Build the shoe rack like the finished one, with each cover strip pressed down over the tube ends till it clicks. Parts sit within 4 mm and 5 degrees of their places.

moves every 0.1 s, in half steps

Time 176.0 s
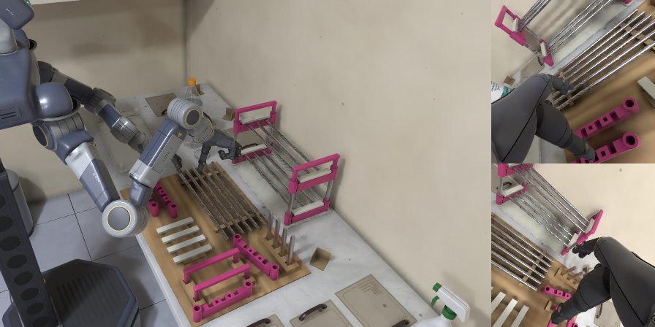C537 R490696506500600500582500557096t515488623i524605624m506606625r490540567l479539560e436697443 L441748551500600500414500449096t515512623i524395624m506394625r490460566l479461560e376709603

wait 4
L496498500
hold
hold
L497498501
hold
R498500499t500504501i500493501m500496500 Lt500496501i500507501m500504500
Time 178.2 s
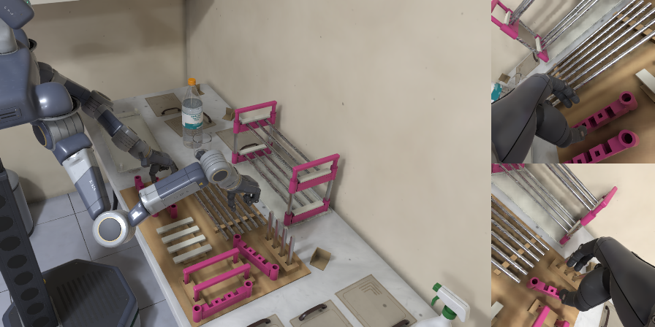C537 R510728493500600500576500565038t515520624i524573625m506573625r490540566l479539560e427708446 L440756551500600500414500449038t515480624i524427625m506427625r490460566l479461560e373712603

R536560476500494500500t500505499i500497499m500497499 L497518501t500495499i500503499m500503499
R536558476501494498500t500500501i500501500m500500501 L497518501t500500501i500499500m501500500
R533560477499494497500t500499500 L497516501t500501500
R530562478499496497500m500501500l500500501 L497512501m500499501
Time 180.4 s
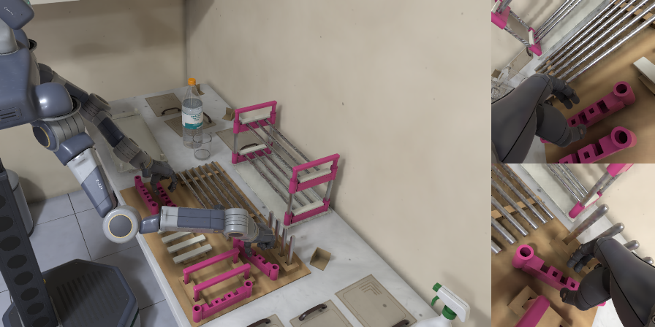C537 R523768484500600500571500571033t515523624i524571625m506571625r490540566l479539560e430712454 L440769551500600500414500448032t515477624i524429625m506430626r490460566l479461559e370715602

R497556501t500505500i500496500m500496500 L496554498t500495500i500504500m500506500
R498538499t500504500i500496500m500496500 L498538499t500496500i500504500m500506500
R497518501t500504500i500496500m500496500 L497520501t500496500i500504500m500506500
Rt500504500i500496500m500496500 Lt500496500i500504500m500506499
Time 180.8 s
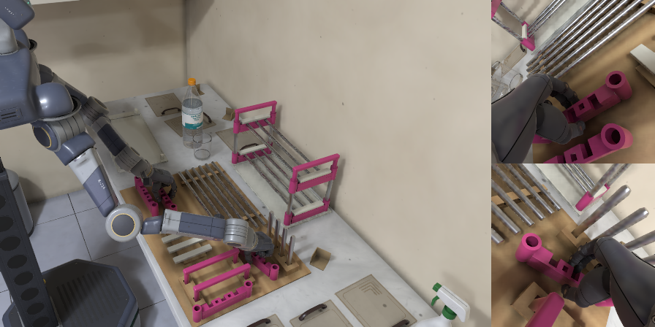C537 R523776485500600501571500571022t515528624i524566625m506566625r490540566l479539560e430714457 L440776551500600500414500449022t515472624i524434625m506437626r490460566l479461559e369718600

Rt500504500i500496500m500496500 Lt500496500i500504500m500501499
Rt500504500i500496500m500496500 Lt500501500i500504500
Rt500501500i500501500m501500500 Li500504501
Rt500508498i499497499m500497499r500500499l500500499 L498498499t500496499i500501500m500502499
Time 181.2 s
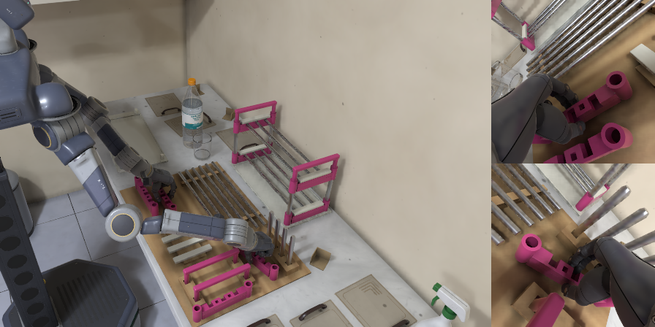C537 R523776485500600500571499571020t515529625i524564625m506564625r490540566l479539560e430714457 L440776551500600500414500449021t515473625i524438626m506437625r490460566l479461559e368718600

Rt501515495i499494498m500494497r500500497l501500497 Lt501486496i499503498m500505498r500500498l500500499
Rt502520493i499490497m499491496 Lt502479494i499506497m500508497r500500497l501500497
Rr500500497l501501497 Lt502479493i498509497m500510496
Ri499490497m500490496r500500497l501500497 Lt501481494r500500497l501499497
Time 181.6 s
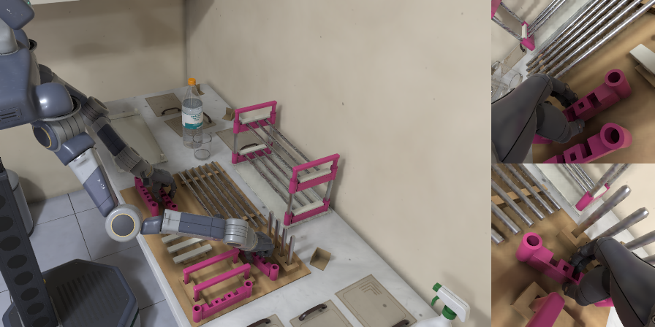C537 R523776484500600500571500571017t516532624i524564625m506564625r490540562l479539556e430714457 L440776551500600500414500449017t516469624i524437625m507437625r490460563l479461557e368718600

Rm500490496 Lm499510496r500500497
R497492501r500500497l500500498 L496494503l500500498e507492504
R495470504r500500497l500500498e498494487 L493474508r500500497l500500498
R488446509e491496479 L490454518500498500500
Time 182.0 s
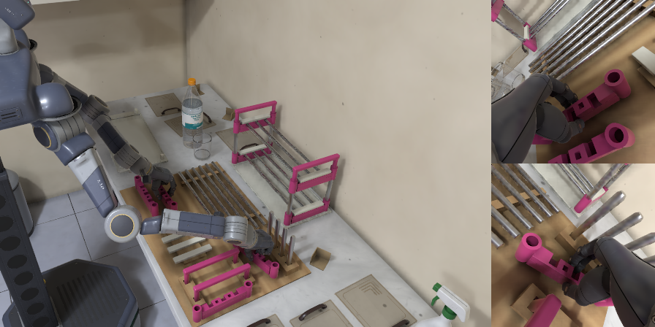C537 R523772485500600500571499571017t516532624i524564625m507564625r491540559l479539554e430713456 L439772552500600500414500448017t515469624i523437625m506438625r490460560l479460554e369717601

R471426528r499501498l500501498e479504480 L474452543500492500500r500499497l500499498
R452424547e469512485 L460462569500484500500
R438444564e463522496 L449474589500480500500
R428468573500496500500r500501499l500501499e462528507 L447480596500476500500r500499499l500499499
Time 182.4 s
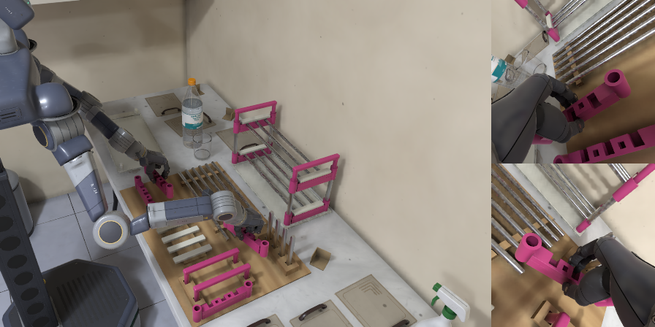C537 R512759496501600500571499571017t516532624i524564625m507564625r490541557l479540552e423716452 L431765568500600500421500438017t515469624i523437625m506438625r490459557l478460552e360718610

R425484578500490500500e464528512 L446486598502474501500
R425492580500484500500e469526515 L445488600502472501500
R422496580500478500500r500501499l500501499e473522515 L445490600502470501500r499499499l500499499
R423494579500476500500 L445492600500468500500
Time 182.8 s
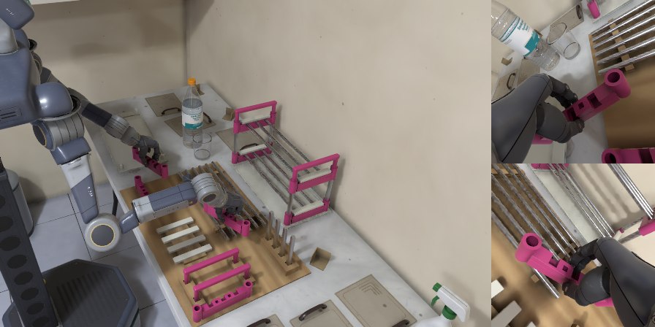C537 R496758513501600500561499580017t516532624i524564625m507564625r490542556l478541551e415723455 L420763589500600500436500423017t515469624i523437625m506438625r490458556l478458551e344719618

R423494579499476502500 L445492600500468500500e430496523
R422496580501474503500 L444494599502466501500e434494521
R422496580500472500500 L444494602502466501500e439492517
R423496579500470500500 L445494600500464500500e440490513
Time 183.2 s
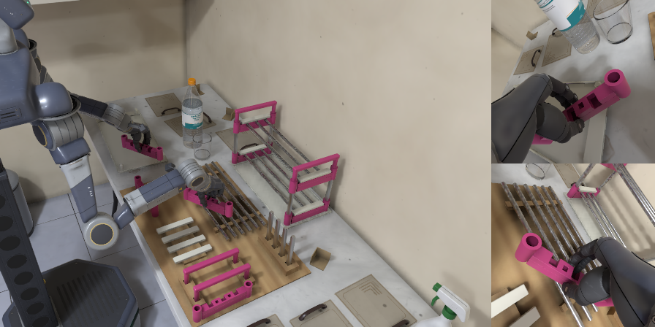C537 R481757528501600500546500589017t516532624i524564625m507564625r490542556l478542551e412726460 L409762609500600500455500411017t515469624i523437625m506438625r490458556l478458551e328718622

R423494579500468500500 L445492600500464500500e445490509
R423494579502468501500 L444492599502464501500e449490506
R423496579502470501500 L444494599502464501500e455490503
R423496579500470500500 L446494598500464500500e461490501
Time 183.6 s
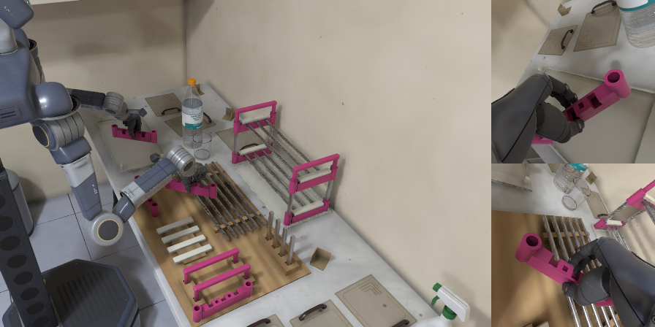C537 R463756548501600500521500598017t516532624i524564625m507564625r490542556l478542551e413727463 L396761633500600500484500401017t515469624i523437625m506438625r490458556l478458551e316716624

R423496579500468500500 L446494598500466500500e465492501
R424496577500468500500 L446494598500466500500e471490503
R424494577500468500500 L445494600502466501500e477490504
R425494578502468501500 L446494598502468501500e483488507
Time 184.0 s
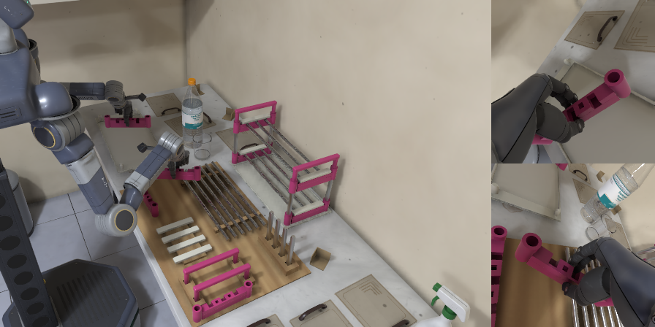C537 R446756565501600499497501600017t516532624i524564625m507564625r490542556l478542551e420726470 L384760655500600500510500401017t515469624i523437625m506438625r490458556l478458551e309714624

R425498578502470501500 L446494598500470500500e486486508
R424498577502472501500 L446492598500470500500e492484511
R424500577500472500500 L444492597502470501500e496482516
R424504577501472498500 L445494596502474501500e499482518
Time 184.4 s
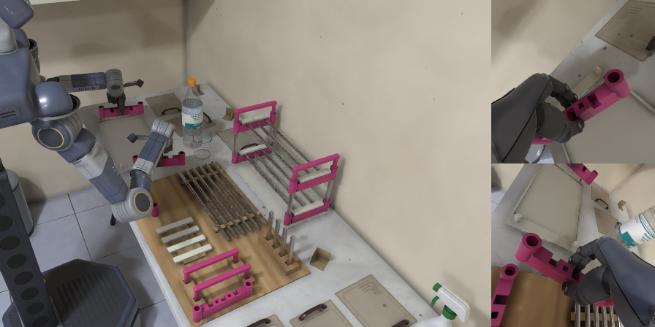C537 R430756583501600499475501597017t516532624i524564625m507564625r490542556l478542551e430722482 L372759677499600500532500405017t515469624i523437625m506438625r490458556l478458551e306711626

R424506577503474499500 L448494595501476498500e501480519
R425508578502478501500 L452496588501478498500e505478521
R426508576502480501500 L464508567502486501500t500482494r500499500
R430512569502482501500 L477520542502492501500
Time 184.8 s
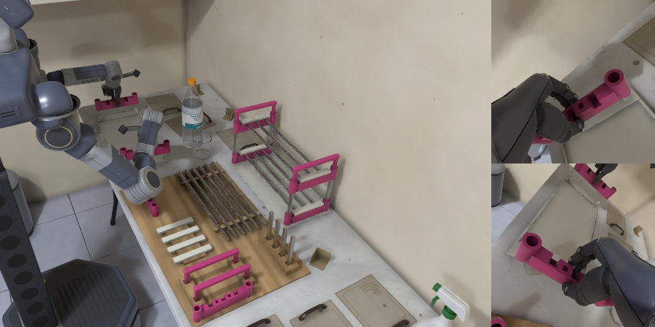C537 R413758600501600499459501591017t516532624i524564625m507564625r490542556l478542551e434718499 L363760695500600499544500410017t515469624i523437625m506438625r490457556l478458551e307707630

R448520549502486501500 L489516517
R470526529503492499500
R487518511
hold
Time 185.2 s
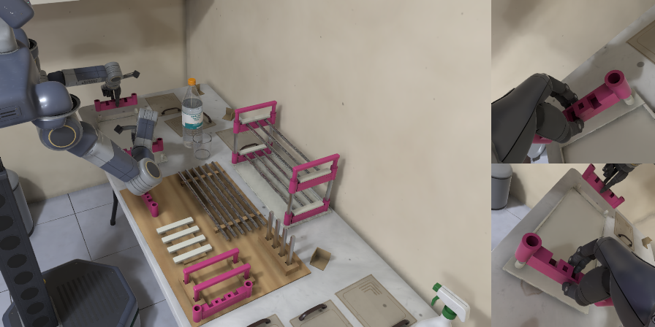C537 R407763606501600500454501589017t516532624i524564625m507564625r490542556l478542551e433717508 L363762696500600500545500411017t515469624i523437625m506438625r490457556l478458551e307707630

hold
hold
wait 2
R500500496
R501500494 L501496494
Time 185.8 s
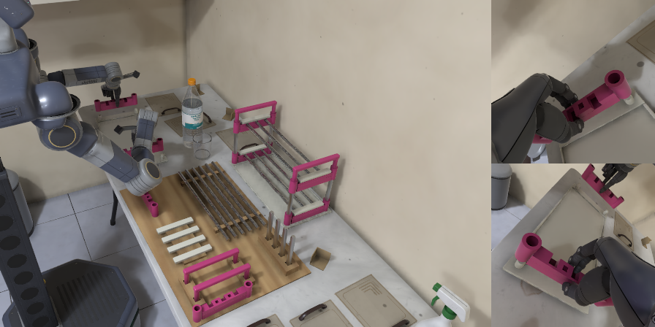C537 R407763606501600500454500589017t516532624i524564625m507564625r490542556l478542551e432717507 L363762696500600500545500411017t515469624i523437625m506438625r490457556l478458551e307707630

hold
hold
hold
R505510498501500503500 L501508498
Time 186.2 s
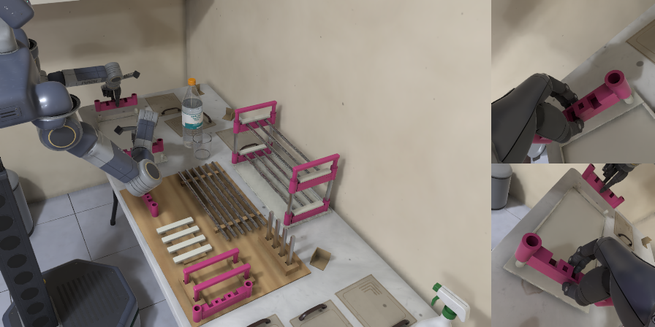C537 R408763606501600500454500589017t516532624i524564625m507564625r490542556l478542551e432717507 L363762695500600500545500411017t515469624i523437625m506438625r490457556l478458551e307707630

R508520498503500504500 L502520496503502499500
R506520497 L502524496
R502516496502500501500 L501522498503502499500
R499518497 L500522496503500499500
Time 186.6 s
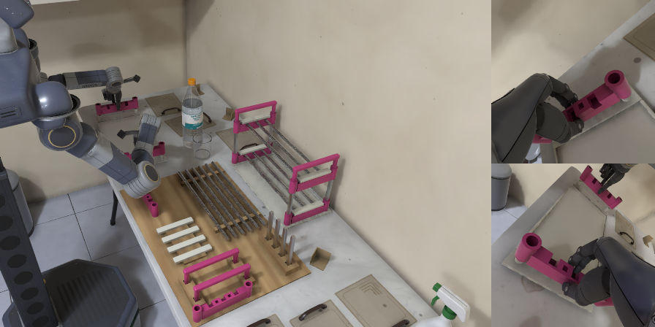C537 R409768606499600501454498589017t516532624i524564625m507564625r490542556l478542551e431719506 L363767696500600501544501410017t515469624i523437625m506438625r490457556l478458551e308709628

R497518496 L499520497
R499512497 L499510497
hold
hold
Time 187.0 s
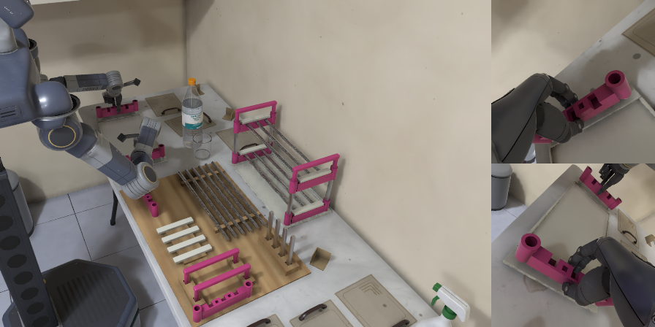C537 R409771606499600502454498589017t516532624i524564625m507564625r490542556l478542551e430719506 L363771696500600502544502410017t515469624i523437625m506438625r490457556l478458551e309711627

hold
hold
R499506497 L499506497e503496504
R499516497 L499516497e505498503
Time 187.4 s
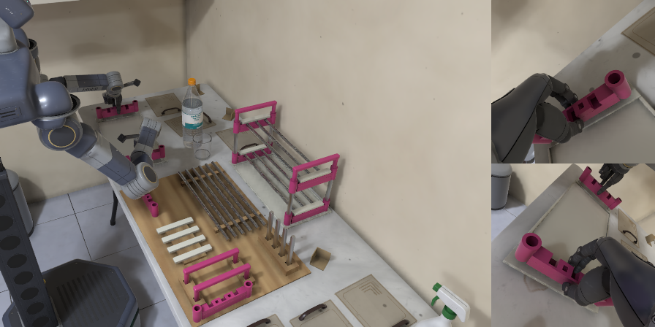C537 R409772606499600502454498589017t516532624i524564625m507564625r490542556l478542551e430719506 L363772695500600502544502410017t515469624i523437625m506438625r490457556l478458551e309710627

R499518497 L499518497
R499514497 L501512498
R499506497 L499504497
L499500497
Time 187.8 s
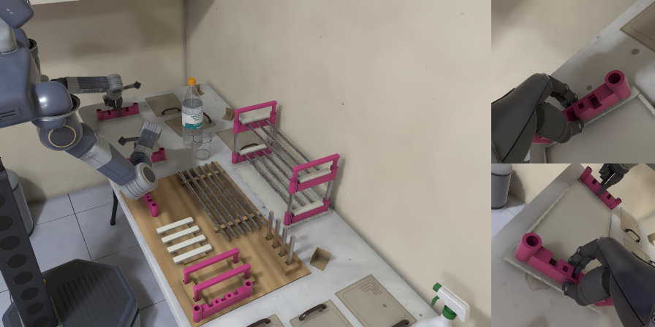C537 R409774606499600502454498589017t516532624i524564625m507564625r490542556l478542551e429720506 L363774695500600502544502410017t515469624i523437625m506438625r490457556l478458551e309711627

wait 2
Rt502513496i499492498m499492497r500501500 Lt501487497i500507498m500508497
R499498497t501505499i500497499m500497499 L499498497t500496499i500502499m500503499
Rt500499500i500501500m500501500r500499500 Lt500501500i500499500m500499500
R499498497t500498500i500502500m500502500r500499500 L499496497t500502500i499498500m500498500
R499496497t500497500i500503500m500503500 Lt500503500i500497500m500497500
R499492497i500503500m500503500 L499492497i500497500m500497500
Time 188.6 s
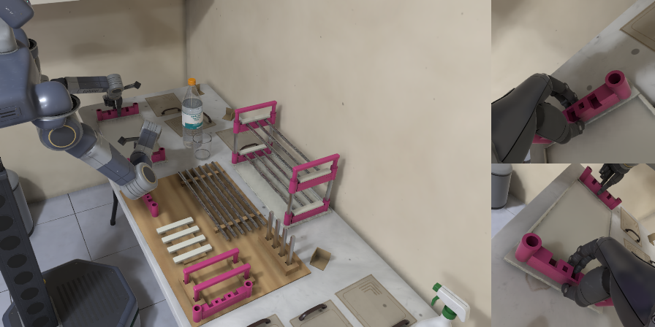C537 R409774606499600501454498589022t516529624i524566625m506566625r490542556l478542551e429720506 L363774695500600502544502410022t515472624i523435625m506435625r490457556l478458551e309711627

R499470497t500498500i500502500m500502500e513490500 L499468497
R497444494t500498500r500499504l500499501e521486500 L502442496500502500500t500501500i500498500m500498500r500502503l501502503
R488430480l501498505 L514426487498508499500r500503504l500501503
R479428463t500498500r500499507l500498504 L528420474498514499500m500499500r500501505l500501504e493478517
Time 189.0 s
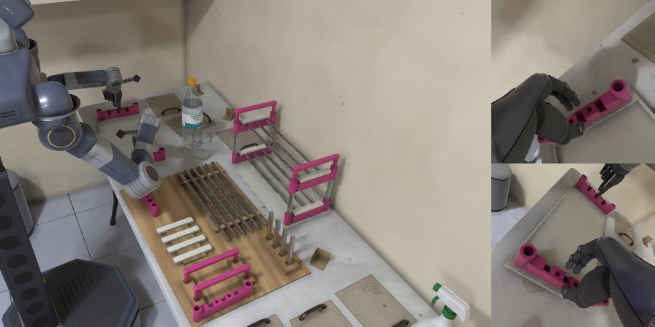C537 R408766605499600502454498589026t515527624i524568625m506568625r490541558l478541551e432718505 L364766695500600502543501410026t515474624i523433625m506433625r490458558l478459552e307709629

R468436437l501498504 L546424457496522498500t500501500r500500503l500501502e498478517
R464444416r500500504l500499505 L559430446494530499500r500500502l501502504e507480517
R472448405 L567434441494534499500r500500502e514482519
R484448400r500500502 L569434440494534499500r500500502l501501504e522478523
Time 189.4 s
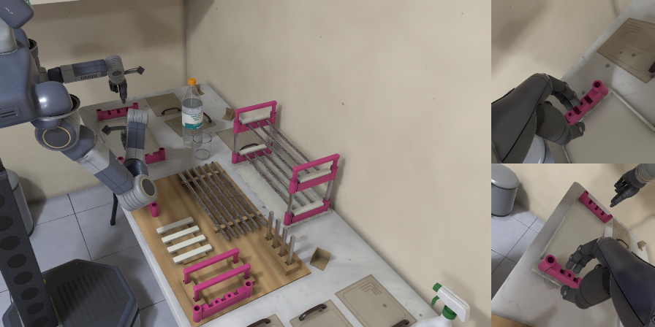C537 R401751588499600502454498589027t515526624i524568625m506568625r490540564l478539558e430722492 L377749684502600498523498403027t514474624i523432625m506432625r490459562l478461557e308704632

R497450401 L569434440491534500500r500500502l501500502e529476525
R509454405 L569436440491534500500r500500502e536474526
R514464424r500500501l501500500 L569436440493534501500r500500502e540472527
R514474446 L569434440493534501500e547468526
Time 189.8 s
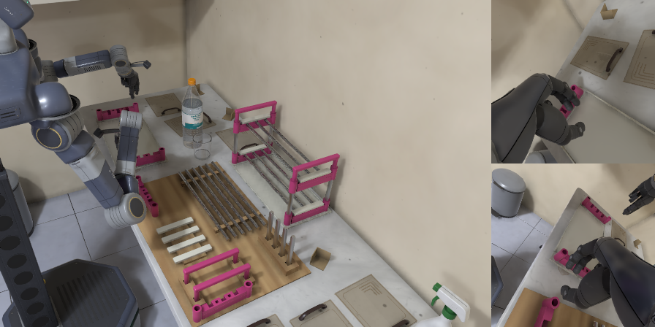C537 R402741569499600503455497589027t515526624i524568625m506568625r490540566l478539559e425725478 L392735671500600492497492400027t514474624i523432625m506432625r490459565l479461559e315699638

R507488470 L569436440493534501500e550466525
R502496488 L569436440493534501500e556464524
L568436442493532501500e562462520
L568436442493532501500e567460516
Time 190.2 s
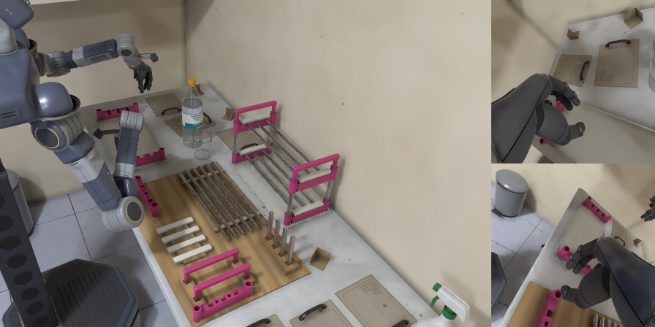C537 R403740565499600502454498589027t515526624i524568625m506568625r490540566l479539559e424725475 L407721658496599487473487405027t514474624i523432625m506432625r490459565l479461559e327691643

L569436440492534502500e569460511
L570434438494534503500e571456507
L569434440494534503500e574452502
L569436440494534503500e575452496
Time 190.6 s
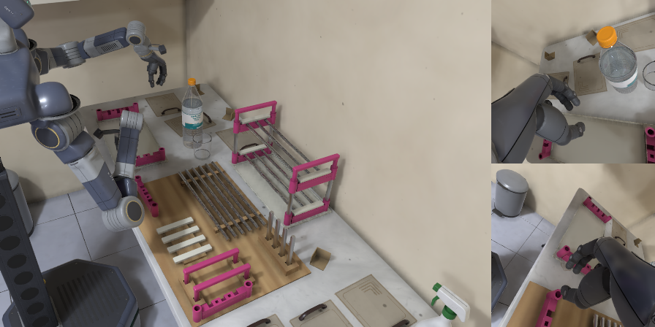C537 R403740565499600502454498589027t515526624i524568625m506568625r490540566l479539559e424725475 L421708647491598484452482414027t514474624i523432625m506432625r490459565l479461559e342681644

L570440438494534503500e576452489
L571450436495534504500
L571478436495534504500
L568508439495534504500
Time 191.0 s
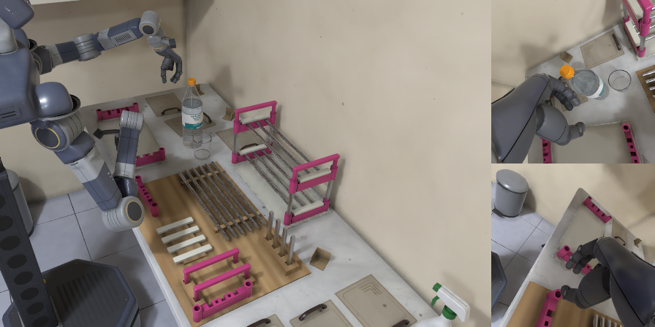C537 R403740565499600502454498589027t515526624i524568625m506568625r490540566l479539559e424725475 L438697632482597483431475432027t514474624i523432625m506432625r490459565l479461559e359672641

L554524452496528503500
L539526467497518501500
L519516483498510499500
hold
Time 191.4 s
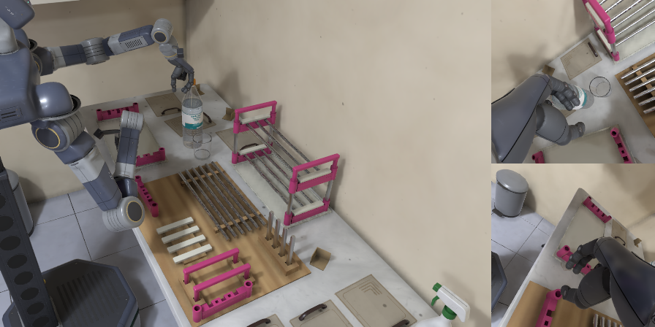C537 R404740565499600502454498589027t515526624i524568625m506568625r490540566l479539559e424725475 L447702624477596484421472445027t514474624i523432625m506432625r490459565l479461559e367673636

hold
R498500499 L496498498500498500500
L498500499
hold
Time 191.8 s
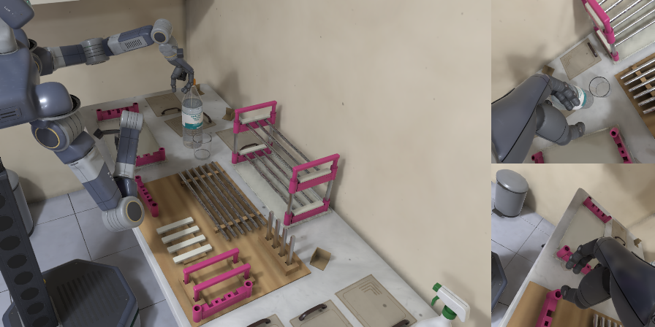C537 R403740565499600502454498589027t515526624i524568625m506568625r490540566l479539559e424725475 L447702624478596484422472444027t514474624i523432625m506432625r490459565l479461559e367674636

hold
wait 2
R497500501 L496498500
hold
hold
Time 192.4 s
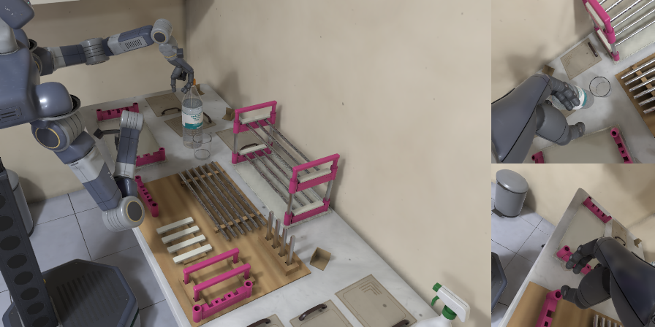C537 R403740566499600502454498589027t515526624i524568625m506568625r490540566l479539559e424725475 L447702624478596484422473444027t514474624i523432625m506432625r490459565l479461559e366674636

hold
B501497500
B503489498
B506477496
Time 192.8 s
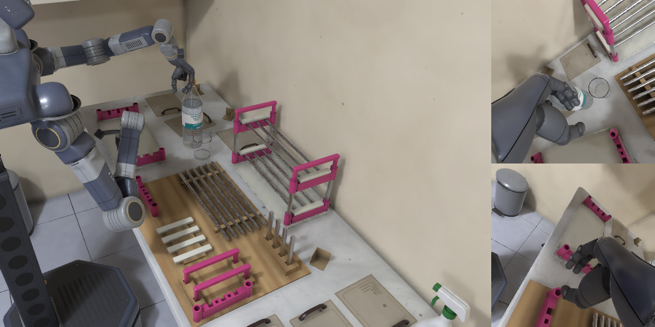C537 R405740564499600501455499589027t515526624i524568625m506568625r490540566l479539559e426725474 L449702623478596484421473445027t514474624i523432625m506432625r490459565l479461559e368674635

B509465494
B511455492
B513447491
B515441490
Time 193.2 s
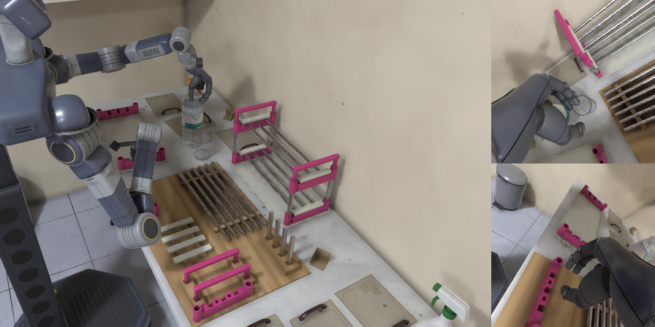C537 R423740548499600502457498590027t515526624i524568625m506568625r490540566l479539559e439725459 L468702605477596485420472447027t514474624i523432625m506432625r490459565l479461559e385674622

B516439490
B515439490
B515441490
B514445490
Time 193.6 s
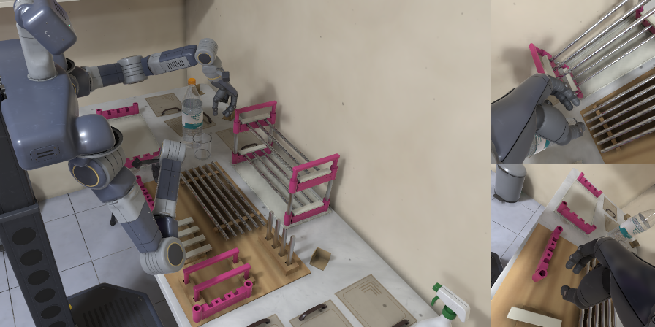C537 R442740530499600502459498591027t515526624i524568625m506568625r490540566l479539559e458725438 L489702586477596485419472449027t514474624i523432625m506432625r490459565l479461559e409674602

B512451492
B510460493
B507471495
B504483497
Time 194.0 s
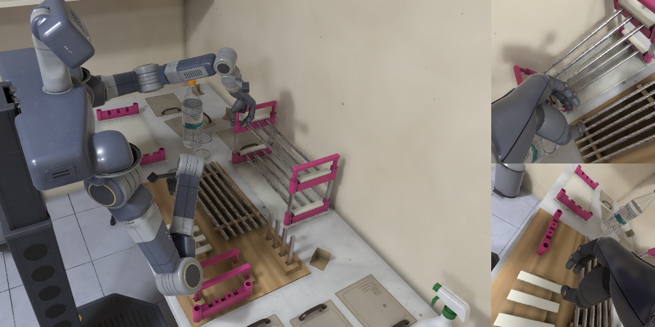C537 R457740514499600502461497592027t515526624i524568625m506568625r490540566l479539559e470725423 L505702569476596486418472450027t514474624i523432625m506432625r490459565l479461559e424674589

hold
hold
hold
hold
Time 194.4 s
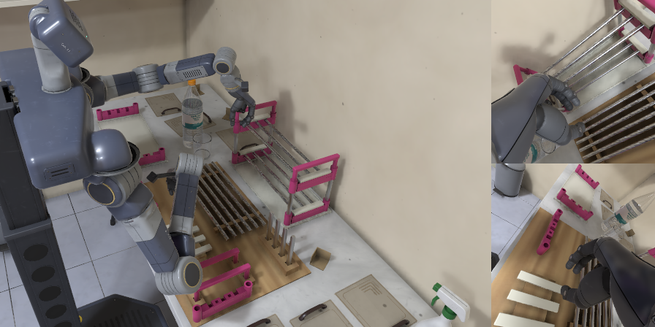C537 R456740515499600502461498592027t515526624i524568625m506568625r490540566l479539559e471725422 L504702570477596486418472451027t514474624i523432625m506432625r490459565l479461559e425674587

hold
hold
hold
hold
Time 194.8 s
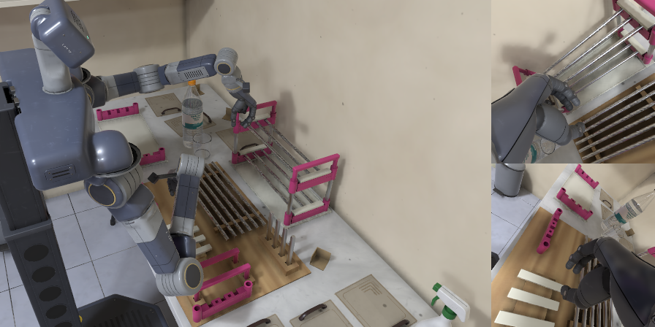C537 R457740514499600502461498592027t515526624i524568625m506568625r490540566l479539559e471725422 L505702569476596486418472451027t514474624i523432625m506432625r490459565l479461559e426674587

hold
L498524499
L499552497
L500580496
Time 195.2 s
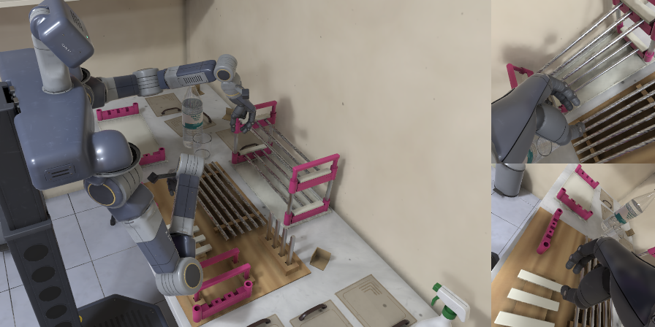C537 R457740514499600502461498592027t515526624i524568625m506568625r490540566l479539559e471725422 L505708569476596486418472451027t514474624i523432625m506432625r490459565l479461559e425677587

L500594496
L500602496e485548493
L500602496e486544492
L500602496e489546486
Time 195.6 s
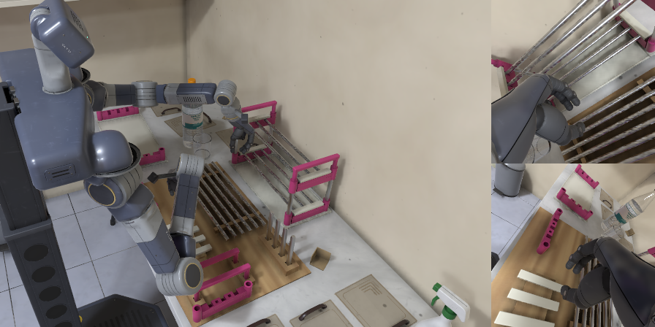C537 R457740514499600502461498592027t515526624i524568625m506568625r490540566l479539559e471725422 L506729568476596486418472451027t514474624i523432625m506432625r490459565l479461559e422688586

L500604496e490546482
L500604496e491544481
L500602496e495542478
L500600496e497538477
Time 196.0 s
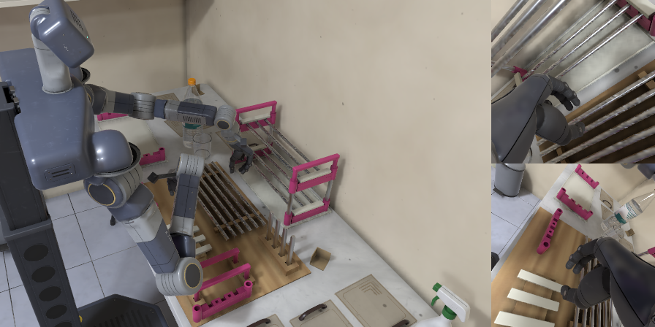C537 R457740514499600502461498592027t515526624i524568625m506568625r490540566l479539559e471725422 L506755568476596486418472451027t514474624i523432625m506432625r490459565l479461559e419697581

L500594496e500532476
L500576496e500524480
L499554497
L498526499
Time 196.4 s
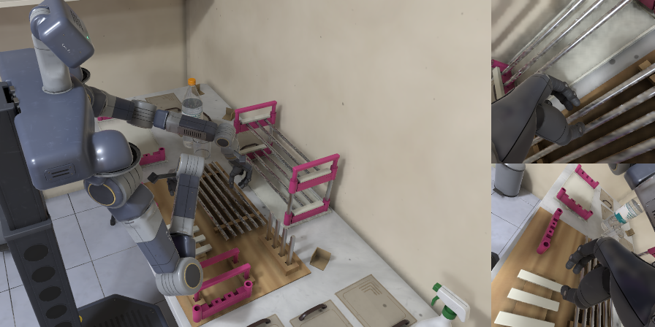C537 R457740514499600502461498592027t515526624i524568625m506568625r490540566l479539559e471725422 L506770567476596486418472451027t514474624i523432625m506432625r490459565l479461559e419703577

L498506499
hold
hold
hold
L502510501t501496500i501504500m500504500
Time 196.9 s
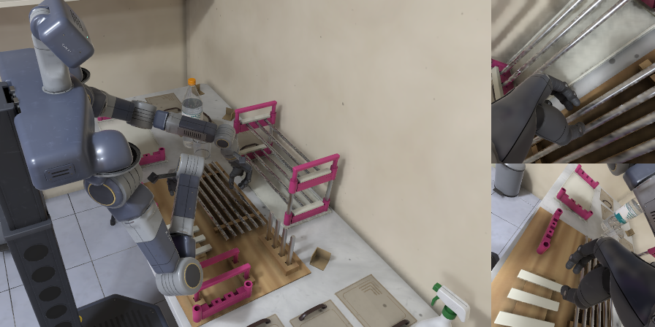C537 R457740514499600502461498592027t515526624i524568625m506568625r490540566l479539559e471725422 L506771567476596486417473451027t514474624i523432625m506432625r490459565l479461559e419703577

L504522502t501495500
L502528501500502500500i500505500m500505500
L500526500t500496500i500505500m500505500
L497514501t500497500i500505500m500505500
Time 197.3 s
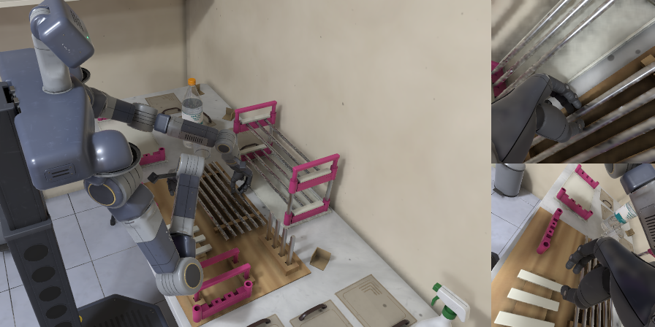C537 R457740514499600502461498592027t515526624i524568625m506568625r490540566l479539559e471725422 L507776567476596486417472452017t515469624i524438625m506438625r490459565l479461559e420705575

Lt500497500i500505500m500505500
L498498499t500496500i500505500m500505500
Lt500496500i500505500m500505500
Lt500499500i500501500m500501500
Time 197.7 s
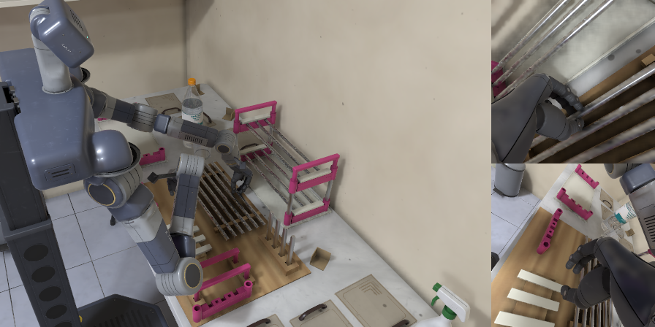C537 R457740514499600502461498592027t515526624i524568625m506568625r490540566l479539559e471725422 L507777568476596486417472452010t515468625i524442626m506443626r490459565l479461559e420705575

Lt500494498i499502499m500502499r500500499l500500499
Lt501490497i499503498m500503498r500500497l500500497
Lt501491497l501500497
Lt501490498i499506499m500505498r500500497
Li499506499r500500497l501499497
